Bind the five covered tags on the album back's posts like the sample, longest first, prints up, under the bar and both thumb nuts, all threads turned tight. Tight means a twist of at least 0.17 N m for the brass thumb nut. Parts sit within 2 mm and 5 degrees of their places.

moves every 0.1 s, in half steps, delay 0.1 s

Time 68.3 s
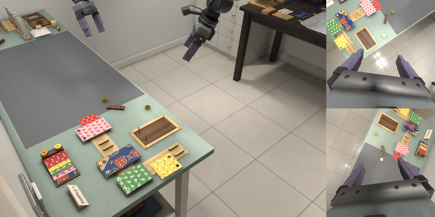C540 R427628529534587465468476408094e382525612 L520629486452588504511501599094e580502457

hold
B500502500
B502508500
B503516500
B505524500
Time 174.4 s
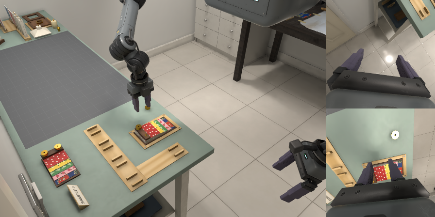C540 R475687477500600500577500563044e468594547 L579666366452588504511501599094e639539336

R509508554500410500500
R509510552500410500500
R507510549500412500500
R506512547500418500500
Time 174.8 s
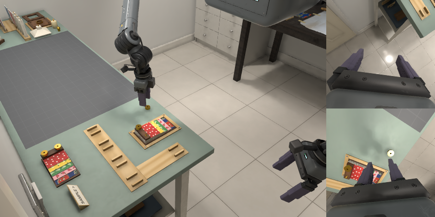C540 R477688488500600500520500598044e468585556 L579666366452588504511501599094e639539336

R507524537500436498500
R505538525500456498500
R503540510500478500500
R502530502498492500500
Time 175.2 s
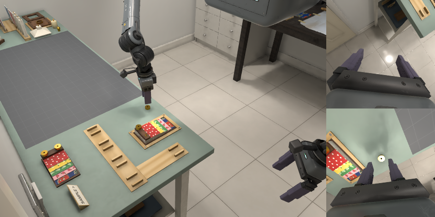C540 R478692496500600501474500597044e468582560 L579666366452588504511501599094e639539336

R500516498
hold
R500500500
hold
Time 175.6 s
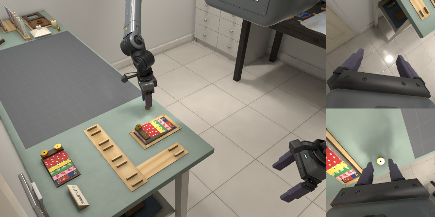C540 R479698497501600500468500595044e469583559 L579666366452588504511501599094e639539336

hold
hold
R500508500502496502500
R500516502502490502500
R502522500500490500500
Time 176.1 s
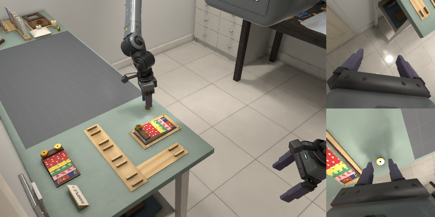C540 R479699497500600500466499594044e469584559 L579666366452588504511501599094e639539336

R500526500
R500524500500498500500
R500520500
R500512500
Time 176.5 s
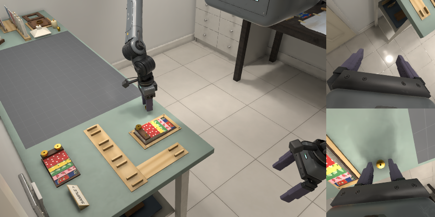C540 R479704497500600500462500593044e470587558 L579666366452588504511501599094e639539336

R500504500
hold
R500500500500500500470
hold
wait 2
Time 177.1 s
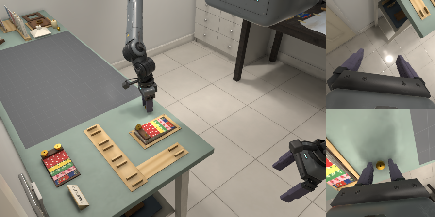C540 R479705497500600500462499593042e470587557 L579666366452588504511501599094e639539336

hold
hold
hold
hold
R500482500
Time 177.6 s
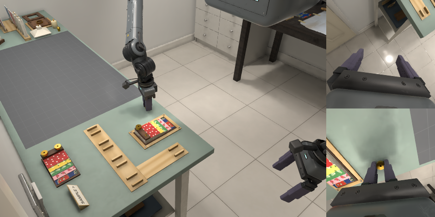C540 R479705497500600500462499593022e470587557 L579666366452588504511501599094e639539336

R500462500
R498440500500498500500
R499428494500492500500
R498438471500462500500
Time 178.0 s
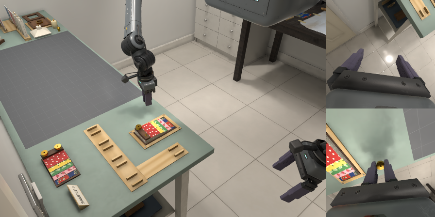C540 R479697497500600500462500592022e469583559 L579666366452588504511501599094e639539336

R499458449500432498500
R501474436500416498500
R499484433500412500500
R499490433500410500500
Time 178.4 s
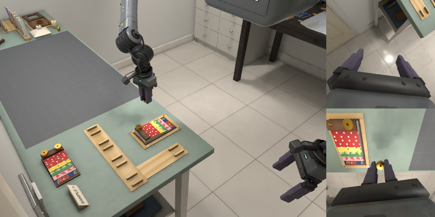C540 R479687487500600500426500567022e465584555 L579666366452588504511501599094e639539336

R499492433500410500500
R499494433500412500500
R499498433500412500500
R499502433500410500500
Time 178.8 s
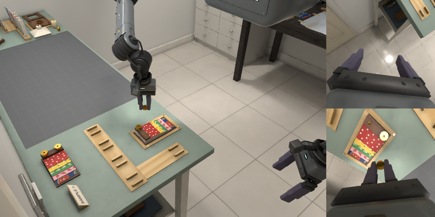C540 R478685471500600500400500497022e461590541 L579666366452588504511501599094e639539336

R499506433500410500500
R499508435500412500500
R501510436500412500500
R500508441500420500500
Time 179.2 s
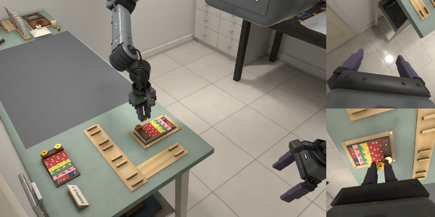C540 R478686457500600500425500434022e458594526 L579666366452588504511501599094e639539336

R499508449500434500500
R499508466500452500500
R499506480500470500500
R501502492500486500500
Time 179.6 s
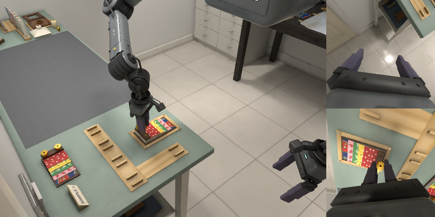C540 R478688447500600500461500408022e456595514 L579666366452588504511501599094e639539336

R500500498
hold
hold
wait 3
R502506500500506500500
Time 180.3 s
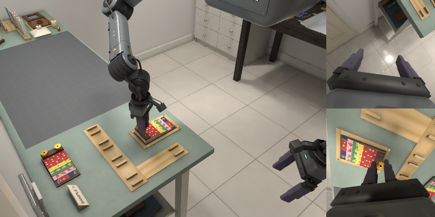C540 R478689446500600500464500407022e456595513 L579666366452588504511501599094e639539336

R504514499500512500500
R508516499500516500500
R508518499500516500500
R504520499500512500500
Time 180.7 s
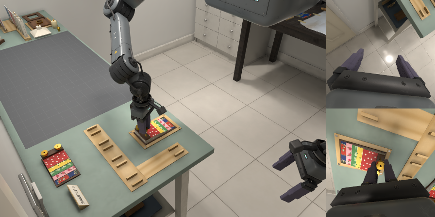C540 R479691446500600500455500411022e457596512 L579666366452588504511501599094e639539336

R500518500
R500512500
R500508500
R500508500
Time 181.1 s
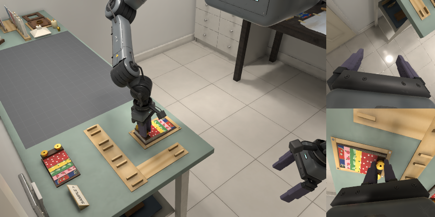C540 R479695446500600500452500412022e459598512 L579666366452588504511501599094e639539336

R500508500
R500506500
R500506500
R500504500
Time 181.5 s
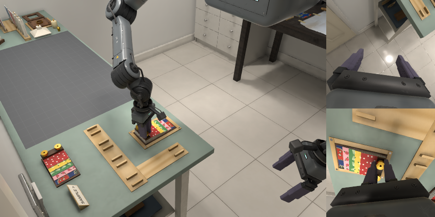C540 R479696446500600500452500412023e459598512 L579666366452588504511501599094e639539336

hold
hold
R500502500500544500500
R500502500500588500500
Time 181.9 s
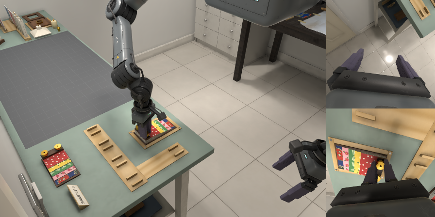C540 R479697446500600500449500414022e459598512 L579666366452588504511501599094e639539336

R500502500500604500500
R500502500500604500500
R500502500500604500500
R500502500500604500500
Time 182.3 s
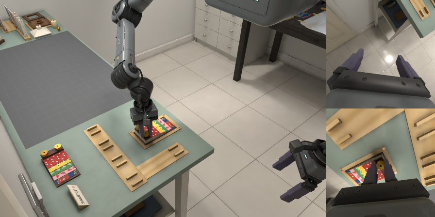C540 R480697446500600500403500474022e464602515 L579666366452588504511501599094e639539336

R500502500500604500500
R500502500500606500500
R500502500500606500500e535528513
R500502500500604500500
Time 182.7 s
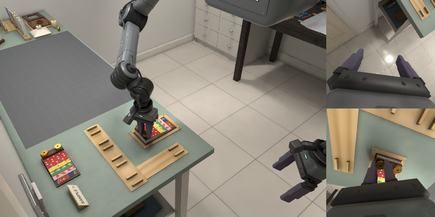C540 R480697446500600500409500541022e469607517 L579666366452588504511501599094e639539336

R500502500500604500500
R500502500500604500500
R500502500500604500500
R500502500500606500500e545524508
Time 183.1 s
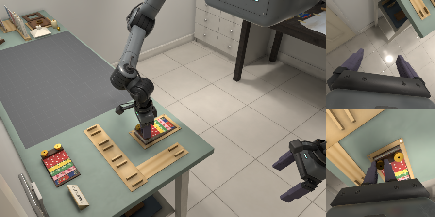C540 R480697446500600500474500597022e477612519 L579666366452588504511501599094e639539336

R500502500500606500500
R500502500500604500500
R500502500500604500500
R500502500500604500500e557524500
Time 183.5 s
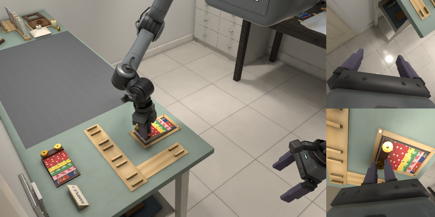C540 R480697446500600500550500587022e486617520 L579666366452588504511501599094e639539336

R500502500500604500500
R500502500500606500500
R500502500500606500500
R500502500500604500500
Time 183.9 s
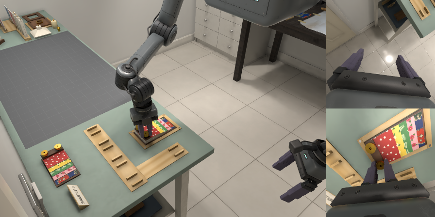C540 R479697446500600500597500526022e499622519 L579666366452588504511501599094e639539336

R500502500500604500500
R500502500500604500500
R502502502500604500500
R502502502500606500500
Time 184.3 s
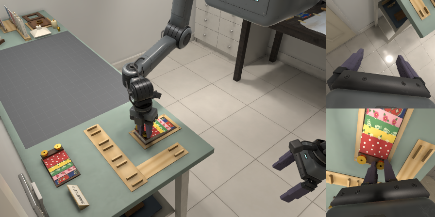C540 R479697446500600500591500459022e513625518 L579666366452588504511501599094e639539336

R502502502500604500500
R502502500500598500511
R502502500500562500500
hold
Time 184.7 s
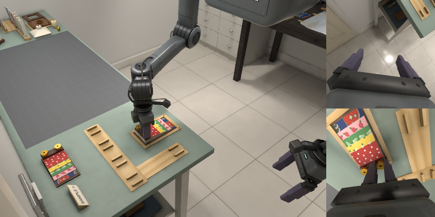C540 R479697446500600500531500405022e523626519 L579666366452588504511501599094e639539336

hold
R498500500
hold
hold
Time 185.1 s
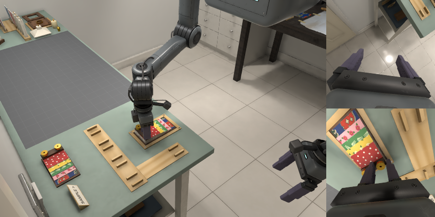C540 R479697446500600500528500404033e523626520 L579666366452588504511501599094e639539336

hold
R500500500500458500500
R500500500500414500500
R498500500500398500500
R498498500500396500500e453500492
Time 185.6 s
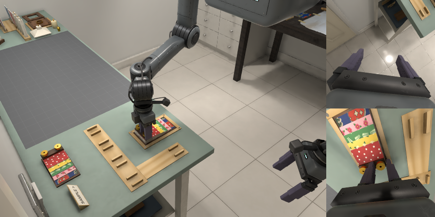C540 R480697446500600499557500418033e521626519 L579666366452588504511501599094e639539336

R500500500500396500500
R498500500502398500500
R500500500502398498500
R500500500500398498500
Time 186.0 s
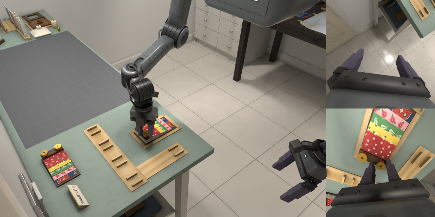C540 R479697446499600500598501482033e509625519 L579666366452588504511501599094e639539336

R500500500500398500500
R500500502500398500500
R500500500500398498500
R500500500500398498500
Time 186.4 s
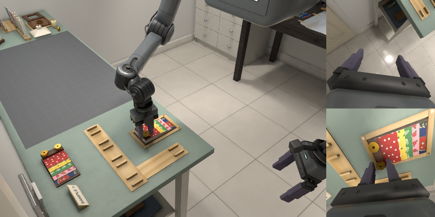C540 R479697446500600500582500558033e494621520 L579666366452588504511501599094e639539336

R500500500500398500500
R500500500500398500500
R500500500500398500500
R500500500500398500500
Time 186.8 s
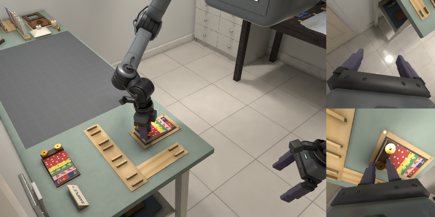C540 R479697446500600500518500598033e482616520 L579666366452588504511501599094e639539336

R500500500500398498500e466480495
R500500500500398498500
R500500500500396500500
R498498498500396500500
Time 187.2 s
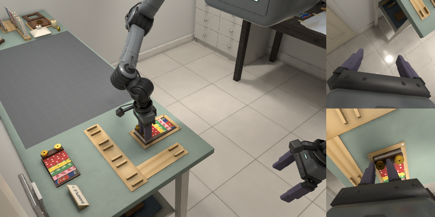C540 R480697446500600500443500582033e474611519 L579666366452588504511501599094e639539336

R498498500500398500500
R500500500500398500500
R502500500500398498500
R500500498500398498500
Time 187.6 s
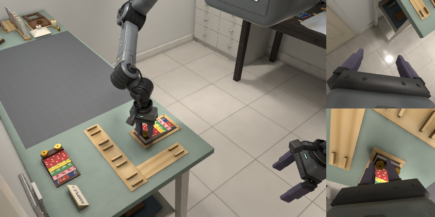C540 R479697446499600500402499518033e467605516 L579666366452588504511501599094e639539336

R498500500500396500500e479480491
R500500500500396500500
R502500500500398498500
R500498498500404498500
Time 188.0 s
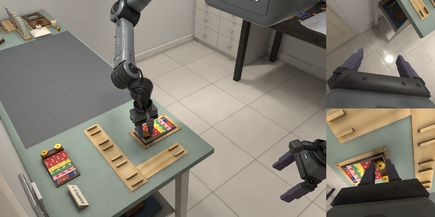C540 R479697446499600500418500443033e462601514 L579666366452588504511501599094e639539336

R498500500500440500500
R500500500500480500500
hold
R500500500500500500480
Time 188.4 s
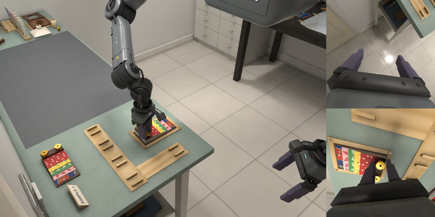C540 R479697446500600500452500412033e459598511 L579666366452588504511501599094e639539336

hold
R500500500
hold
hold
hold
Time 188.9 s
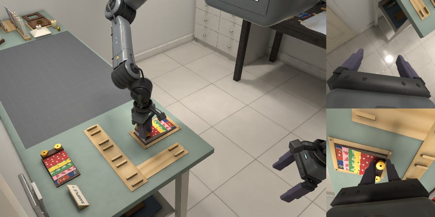C540 R479697446500600500452500412026e459598511 L579666366452588504511501599094e639539336

R500500500500508500500
R500500500500544500500
R500500500500582500500
R500500500500600500500
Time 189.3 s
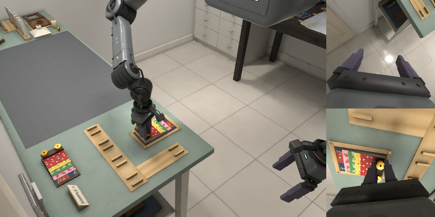C540 R479697446500600500440500420022e459598512 L579666366452588504511501599094e639539336

R500500500500604500500
R500500500500604500500e530526518
R500500500500602502500
R500500500500602502500
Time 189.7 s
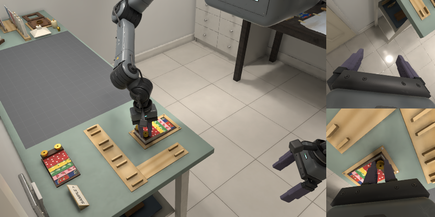C540 R479697446500600500401500485022e465603515 L579666366452588504511501599094e639539336

R500500500500604500500
R500500500500604500500
R498500500500602502500
R498500500500602502500
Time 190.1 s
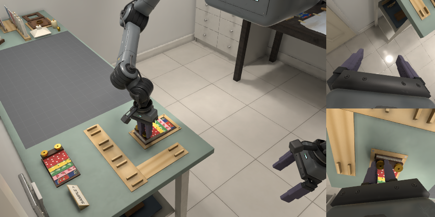C540 R480697446500600500419500559022e471608518 L579666366452588504511501599094e639539336

R498500500500604500500
R498500500500604500500e542526506
R498500502502604500500
R498500502502602500500
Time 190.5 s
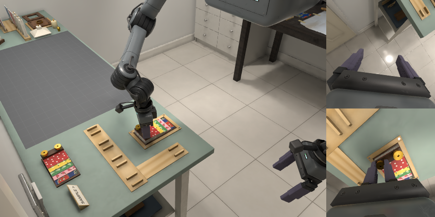C540 R480697446500600500475500597022e479613520 L579666366452588504511501599094e639539336

R498500502500602500500
R498500502500604500500
R498500502502604500500e555526497
R500500502502602500500
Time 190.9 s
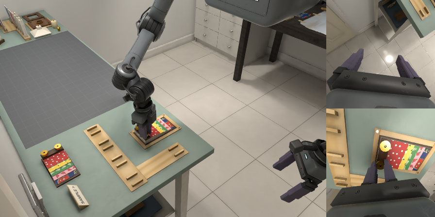C540 R479697446500600500559500581022e488618520 L579666366452588504511501599094e639539336

R500500502500602500500
R498500502500602500500
R498500502500602500500
R500500502500604500500
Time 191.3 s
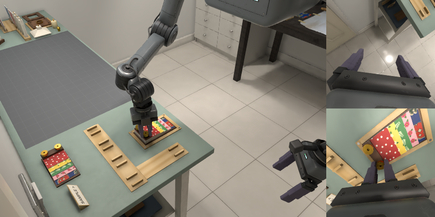C540 R479697446500600500597500525022e501623519 L579666366452588504511501599094e639539336

R500500502500604500500
R500500502500602500500
R500500500500602500500
R500500500500602500500
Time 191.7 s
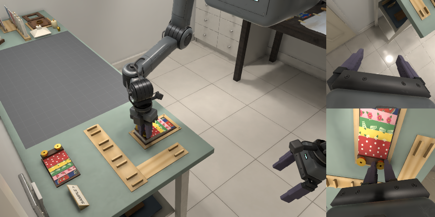C540 R479697446501600500586499449022e516626518 L579666366452588504511501599094e639539336

R500500500500596500511
R500500500500558500500
R500500500500520500500
hold
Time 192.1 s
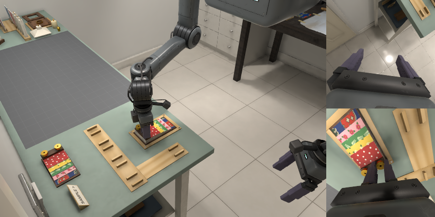C540 R479697446500600500529500404027e523626519 L579666366452588504511501599094e639539336

hold
hold
hold
hold
R500500498500456500500
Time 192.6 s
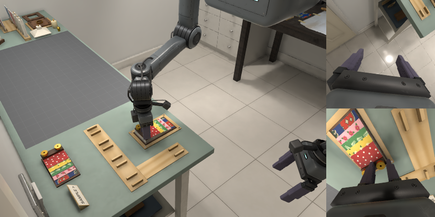C540 R479697446500600500528500404033e523626519 L579666366452588504511501599094e639539336

R500500500500412500500
R498498500500398500500
R500500500500398500500e450498497
R500500500500398500500
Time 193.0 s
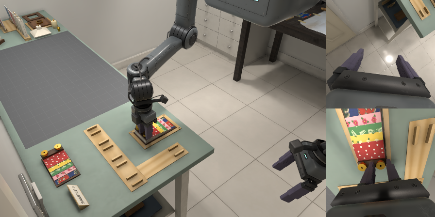C540 R479697446500600500572500430033e518626518 L579666366452588504511501599094e639539336

R498500500500398500500
R500500500500398498500
R500500500500398498500
R500500500500398500500
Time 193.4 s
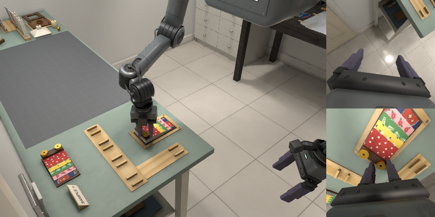C540 R479697446500600500600500502033e505624519 L579666366452588504511501599094e639539336

R500500500500398500500
R500500500500398498500
R500500500500398498500
R500500500500398500500
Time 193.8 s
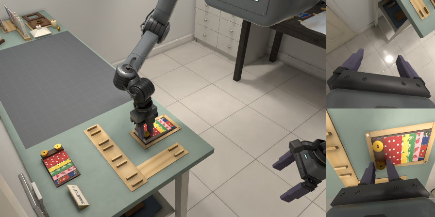C540 R479697446500600500569500572033e490619520 L579666366452588504511501599094e639539336

R500500500500398500500
R500500500500398498500
R500500498500398498500
R500500500500398500500e468480496
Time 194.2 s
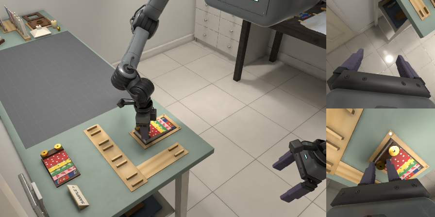C540 R479697446500600500498500600033e479614519 L579666366452588504511501599094e639539336

R500500500500396500500
R500500500500396500500
R498498498498398500500
R500500500500398498500
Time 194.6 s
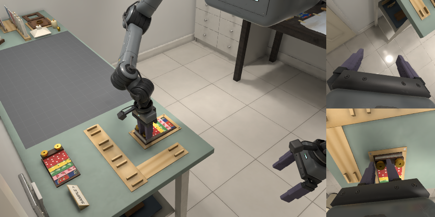C540 R479697446499600500428499569033e472609518 L579666366452588504511501599094e639539336

R502500502500396498500
R500500500500396500500
R500500500500398500500e479482491
R500498500500398500500
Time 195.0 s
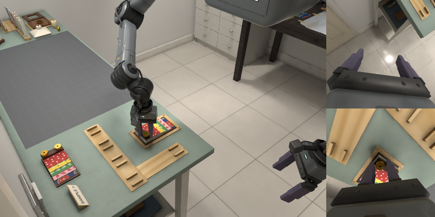C540 R479697446500600500400500508033e465604516 L579666366452588504511501599094e639539336

R502498498500396500500
R500500500500396500500
R500500500500404498500
R500500500500440498500
